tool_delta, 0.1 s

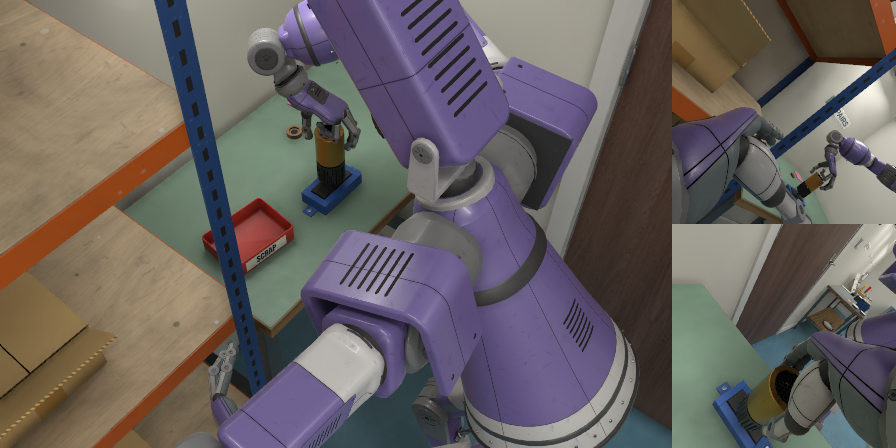R -43 1013 1059, 0 100 0, 95 0 -30, 66, tips 15 6 125, 24 87 126, 6 87 125, -10 40 66. L -125 940 517, 47 3 88, 88 8 -47, 96, tips 15 12 123, 21 -106 124, 4 -106 125, -13 -107 122. Base. Camera 1170, -2 77 64, 100 3 0

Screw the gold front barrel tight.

R500500501500500501498t500501500i500499500m500498500r500500500 L500500500 B500500500
